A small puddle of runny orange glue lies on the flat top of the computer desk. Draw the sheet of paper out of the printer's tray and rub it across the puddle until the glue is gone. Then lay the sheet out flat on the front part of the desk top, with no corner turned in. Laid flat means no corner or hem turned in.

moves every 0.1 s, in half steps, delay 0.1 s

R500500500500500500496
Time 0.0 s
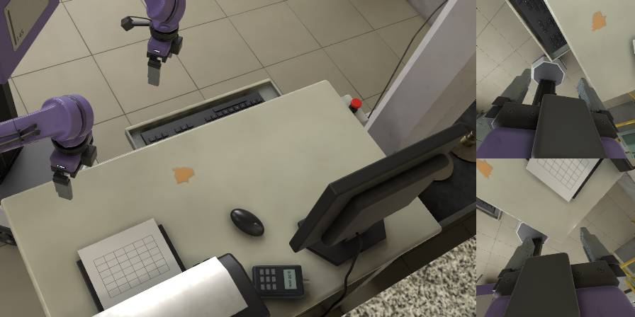C557 R460761392500600500475500403094e383737381 L499770482500600500475500403094e451689545

R502506501497498500500
R504518501490492503493
R509536502482486504500
R514552501473480504493
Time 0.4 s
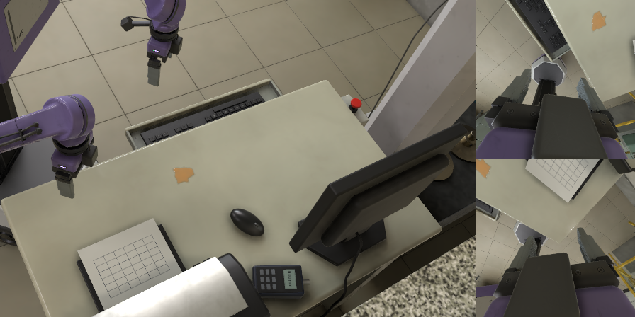C557 R460764392499600496478496403083e383737381 L499770482500600500475500403094e451689545

R519562502468476505500
R522566502465474505493
R522568502463472504500
R522566502463472501492
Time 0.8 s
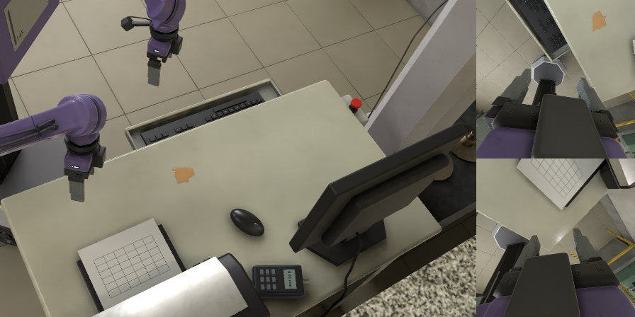C557 R464775392498597477492477403069e387738381 L499770482500600500475500403094e451689545

R522568502464472500500
R522566502464474500493
R524566501464474497500
R526566503462472496493
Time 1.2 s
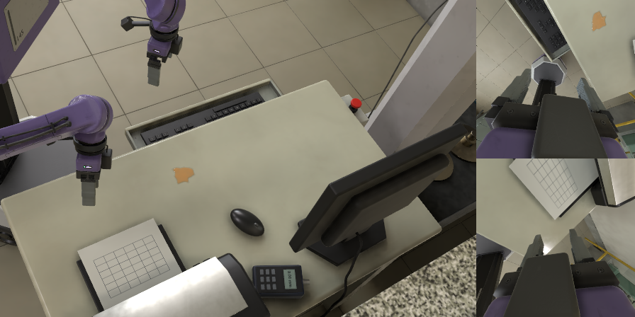C557 R467786393503590457507457410054e390739381 L499770482500600500475500403094e451689545

R526566503464472494500
R525566504465472493493
R526564506466472491500
R526564506465472490494
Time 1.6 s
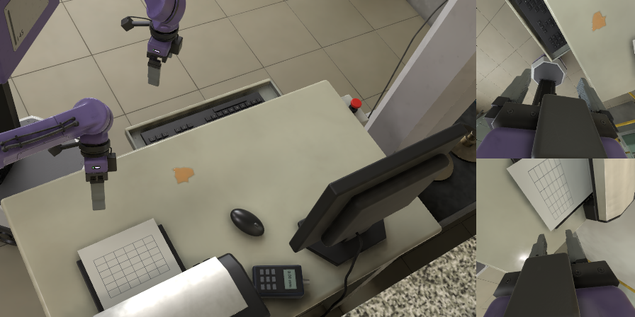C557 R471795393512581442517441421040e393741381 L499770482500600500475500403094e451689545

R526564506465472490500
R526564503466472488496
R526564500467472487500
R525564497467472484500e520538503 Le500500500
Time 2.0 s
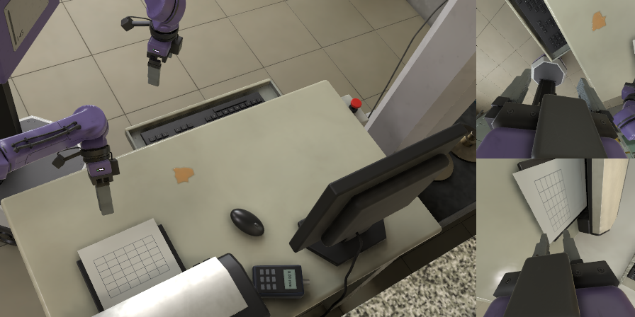C557 R476807393528565430525424440030e399744382 L499770482500600500475500403094e451689545

R523564493471474485500e509554505
R521566486474478487500e498568503
R516560482483486492500e490564503
R511552483491492495500e489556504
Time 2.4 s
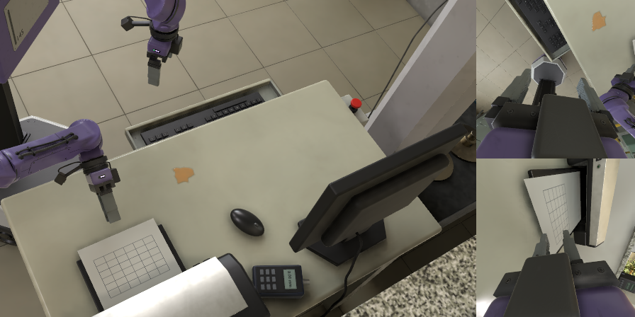C557 R480817392541553425526415454030e401751382 L499770482500600500475500403094e451689545

R507534488e490536503
hold
hold
hold
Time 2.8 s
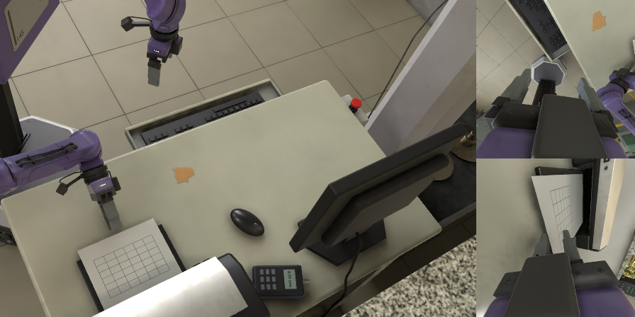C557 R481822390543550425525414457030e399758383 L499770482500600500475500403094e451689545

hold
R500502500
R500506500
R500510500e496514502
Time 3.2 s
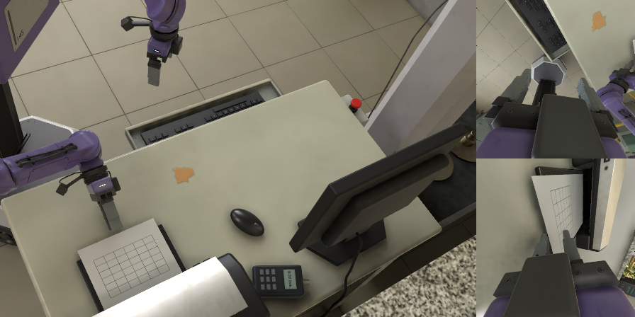C557 R481823390543550425525414457030e399758383 L499770482500600500475500403094e451689545

R500514500
R500514500500500497500
R500514500e498516503
R500514500e496514502
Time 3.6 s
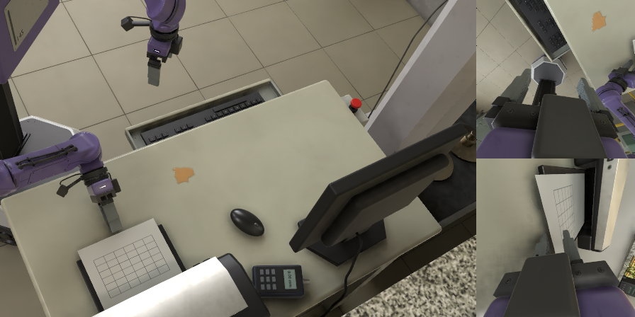C557 R481825390544550425525413457030e399761383 L499770482500600500475500403094e451689545

R500514500500500500500e493518502
R500500500e500500500
hold
hold
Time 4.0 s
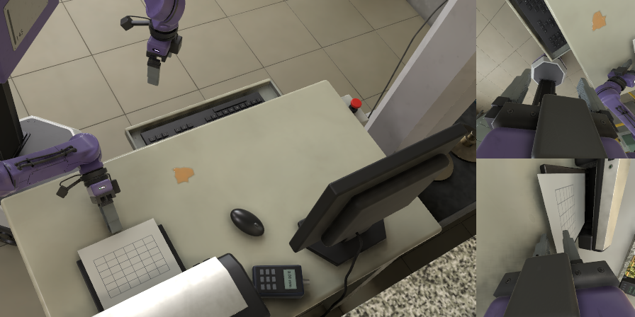C557 R481825390544549425524413457030e398762383 L499770482500600500475500403094e451689545

hold
hold
hold
R506500489
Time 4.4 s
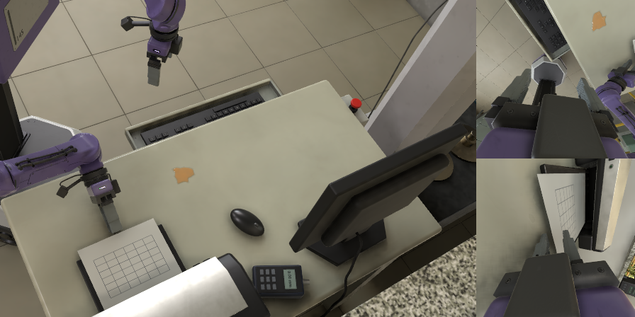C557 R481825390544550425525413457030e399761383 L499770482500600500475500403094e451689545

R513498477
R519498466
R520498465e491502498
R514498476e494506501
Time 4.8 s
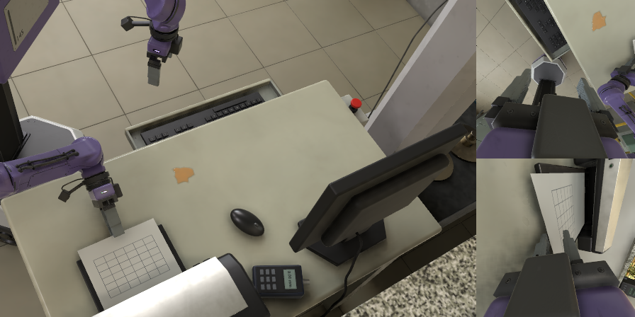C557 R483825386544550425525413457030e398761383 L499770482500600500475500403094e451689545

R507498488500500500470
R501496496
R500492500
R500490500
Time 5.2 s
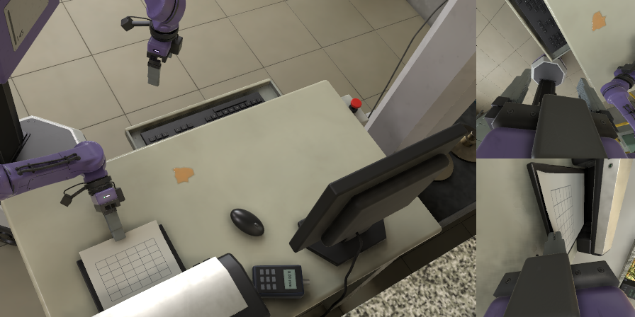C557 R484825384544550425525413457001e397762383 L499770482500600500475500403094e451689545

R500488500
hold
R500494500
hold
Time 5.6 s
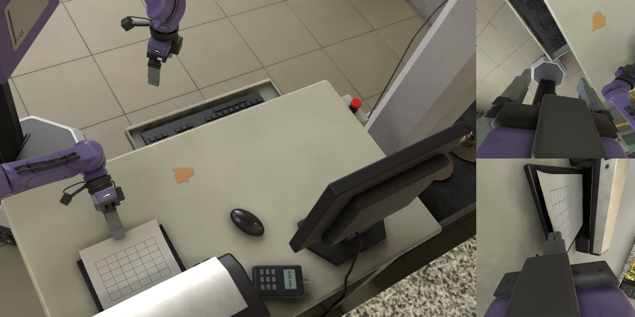C557 R484823384544550425525413457001e397761383 L499770482500600500475500403094e451689545

hold
hold
R492496514
R482492529
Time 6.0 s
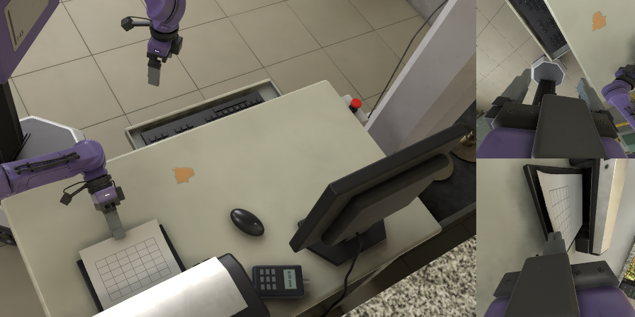C557 R484823385544550425525413457001e397761383 L499770482500600500475500403094e451689545

R467488558
R453488582
R442490602499500502500
R437494611
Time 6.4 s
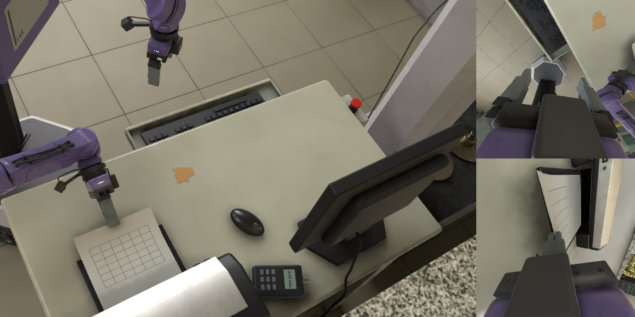C557 R477821396544550425525413457001e398761383 L499770482500600500475500403094e451689545

R444498619500496500500
R455502625500492500500
R481504630500484500500
R508506631500476500500
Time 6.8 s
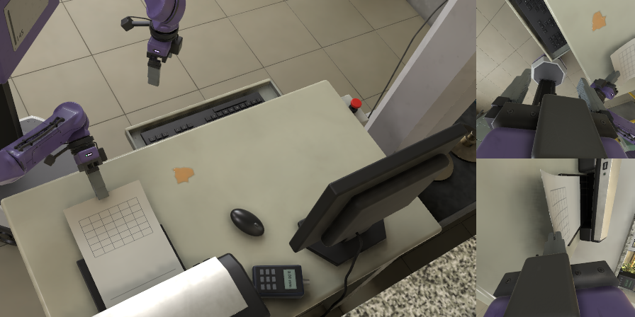C557 R470821416547550427527413458001e408764386 L499770482500600500475500403094e451689545

R539508631500466500500e584530549
R561510625499460502500
R577510622500456503500
R581510620502454501500
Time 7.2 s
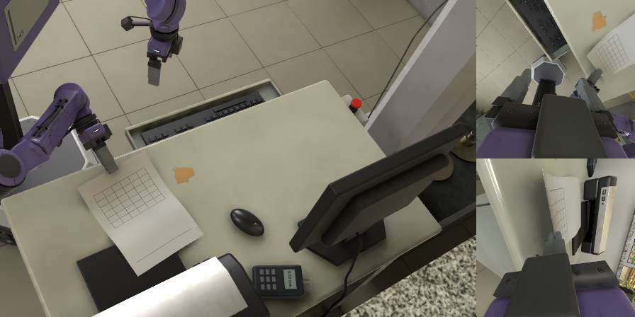C557 R478823437560550438535413465001e421769395 L499770482500600500475500403094e451689545

R577510612502456501500
R567508599501460498500
R553506575501468498500
R536504551501478498500
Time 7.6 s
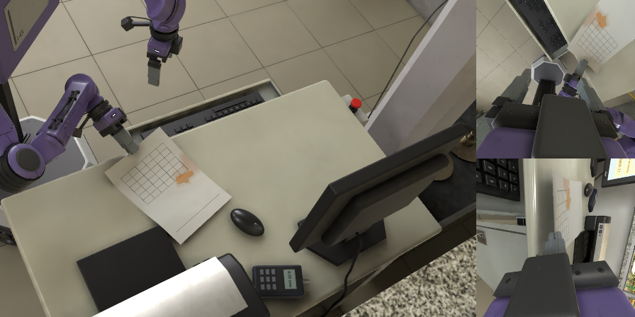C557 R489824453572550452542413473001e428773402 L499770482500600500475500403094e451689545

R520502529
R509500515
R502500507500496500500
hold
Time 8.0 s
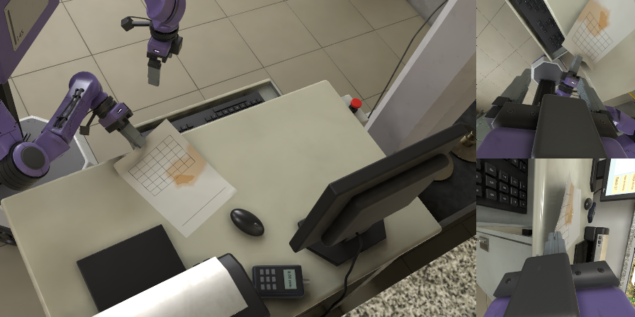C557 R492824457575550456543413475001e429774403 L499770482500600500475500403094e451689545

hold
hold
hold
hold
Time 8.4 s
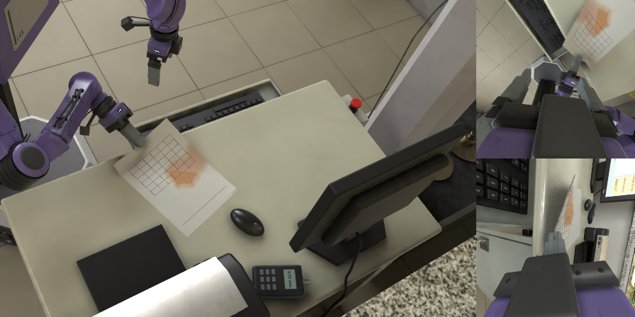C557 R492824457575550457543413475001e428774403 L499770482500600500475500403094e451689545

R497500500500500500521 L500498513
R493500502 L502496527
R483498509 L506492548
R472494516500502503500 L506490563
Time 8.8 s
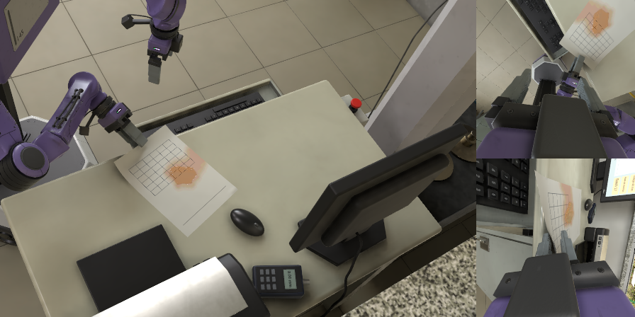C557 R491824457575550457543413475022e428774403 L500769485500600500475500403094e450687548

R471492518505510509500 L507488575
R476490511511520519500 L505486578
R485492503517526526500 L506486579
R490494497520528529500 L508488577
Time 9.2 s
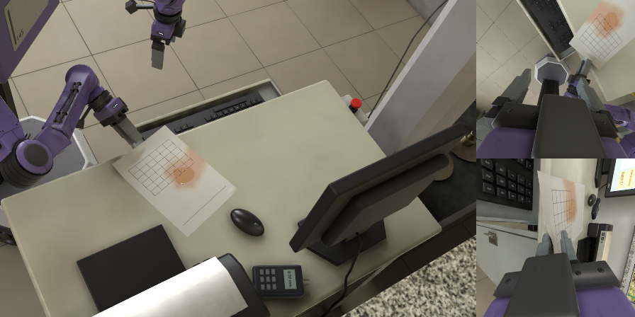C557 R487823459567558454548418467022e431773405 L501767498500600500475500403094e448683557

R498498493523530529500 L507488575
R504500488522530527506 L505488571
R514502483523530526500 L504490557
R520504478526530525506 L503492541
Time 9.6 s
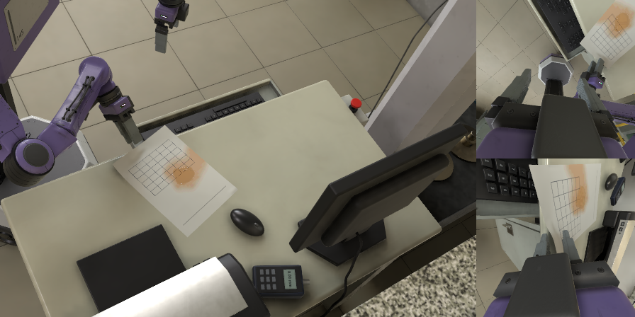C557 R487823458549573452553432449028e431774406 L502765509500600500475500403094e446681565

R523508475527530524500 L501496524
R525508474528530522506
R527508476528530520500
R529508477528530520506
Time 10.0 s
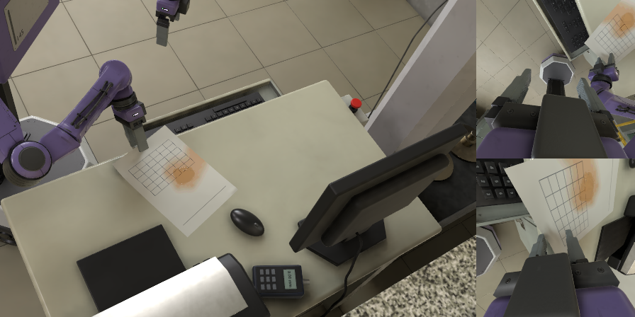C557 R491824454530585458550448431040e430776406 L502765512500600500475500403094e445680567

R529508477529530518500
R529508477532530518507
R527506478532530515500
R529506480532530515506
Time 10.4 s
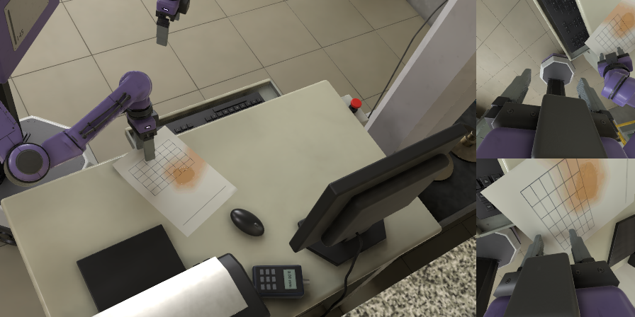C557 R496825450514594470541466415053e429779407 L502765512500600500475500403094e445680567

R529506480533530513500
R531506481534530512511
R526510483534530509500
R523514487532528508500
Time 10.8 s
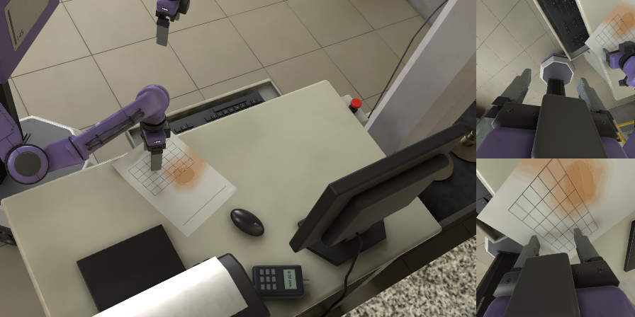C557 R500826447504599484529484406070e429781408 L502765512500600500475500403094e445680567

R513518493526524506500
R507518498520518503500 L500500500
R503514500
hold
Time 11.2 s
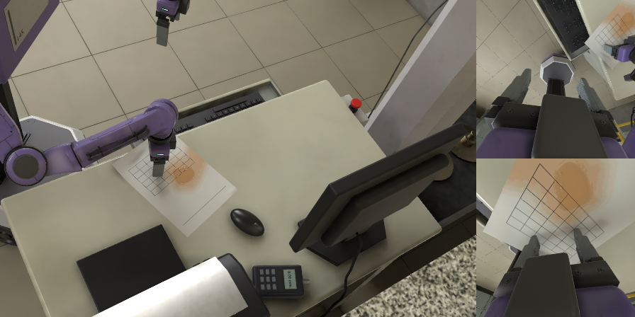C557 R503829446500600499516499401070e428785410 L502765512500600500475500403094e445681567

R500502500502502501500
R500500500
hold
hold
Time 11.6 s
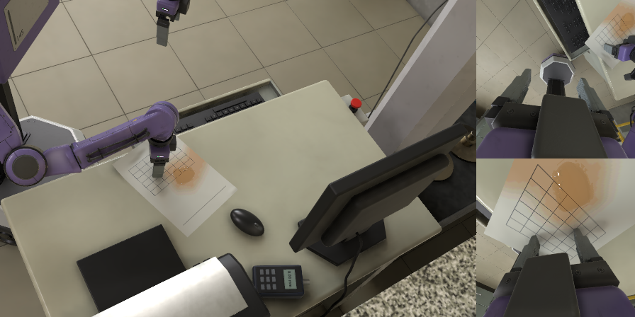C557 R503830446499600500515500401070e428785410 L502765512500600500475500403094e445681567

R499504502
R500512500501500498500
R500518500
R500518500
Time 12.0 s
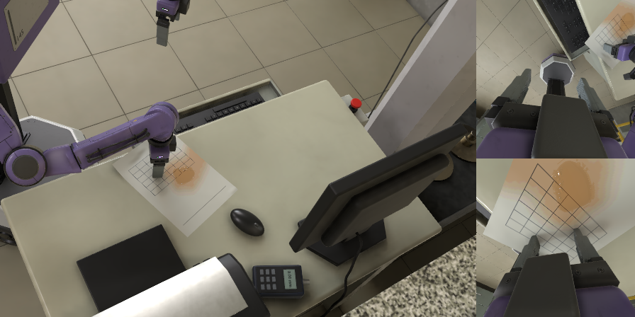C557 R503831446500600500515500401070e427786411 L502765512500600500475500403094e445681567

R495520496500496500500
R489516488500488500500
R479516475500478500500
R468514457500466500500
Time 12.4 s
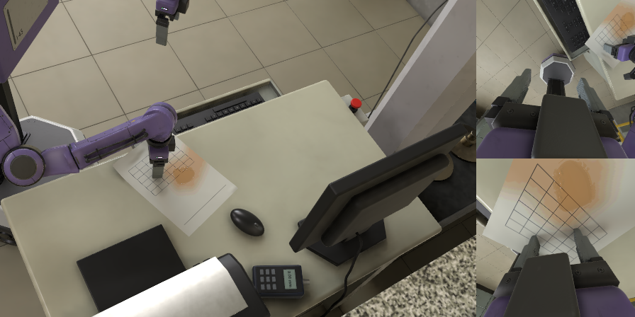C557 R502831445501600500519500402070e427786410 L502765513500600500475500403094e445680567

R459514445499458502500
R456514440499454502500
R451514446499454502500
R444514458499456502500
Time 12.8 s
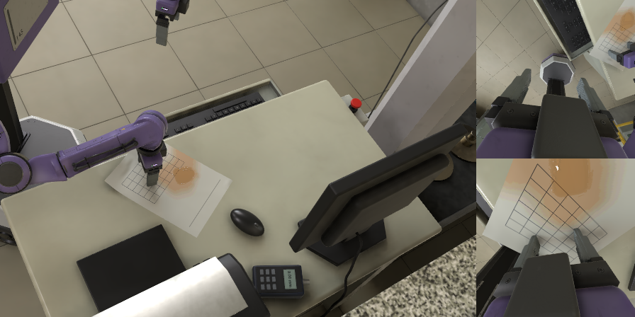C557 R495831437501600500543500410070e419784402 L502765512500600500475500403094e445681567

R437514470499460502500
R431514478499462502500
R443514485499462502500
R468514495499458502500
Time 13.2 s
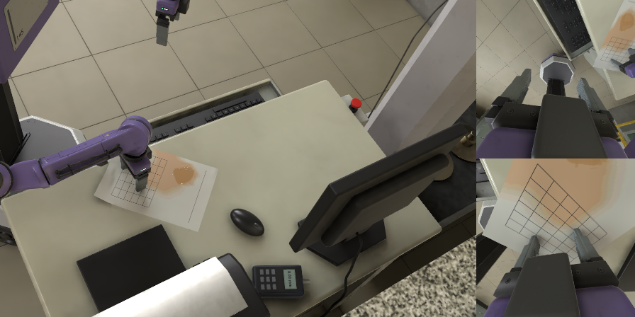C557 R485831433501600501562500422070e410782395 L502765512500600500475500403094e445681567

R503512500499456502500
R534512499499458502500
R555512495500464500500
R566512488500470500500
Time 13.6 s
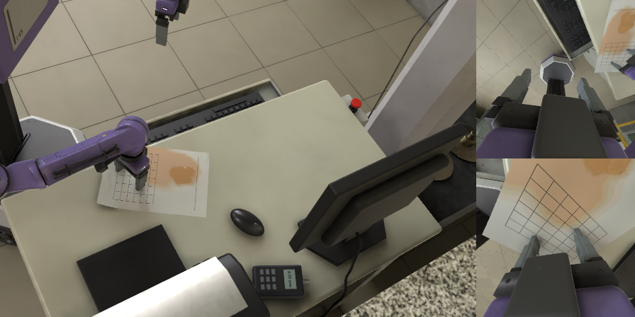C557 R488831433500600500578500438070e413780396 L502765512500600500475500403094e445681567

R568512488500474500500
R570512486500476500500
R571512490500476500500
R572512493500476500500
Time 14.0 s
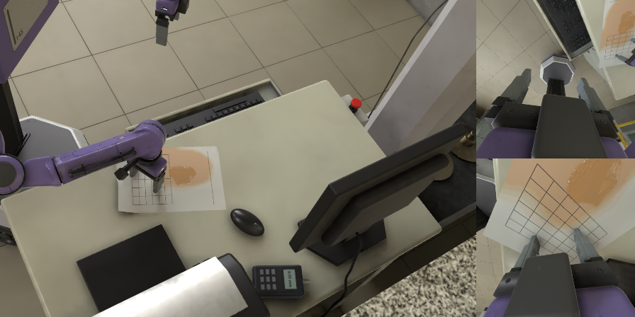C557 R499831431500600500586500449070e421778400 L502765512500600500475500403094e445681567

R572512499500476500500
R572512503500478500500
R570512505500476500500
R570512505500476500500
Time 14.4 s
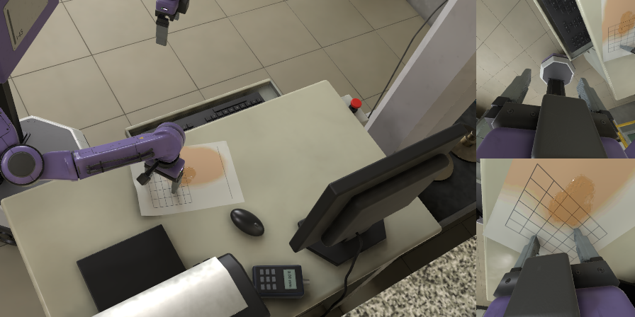C557 R511831431500600500592500461070e431776406 L502765512500600500475500403094e445681567

R570514499500474500500
R567514487500472500500
R566514481500474500500
R566512481500476500500
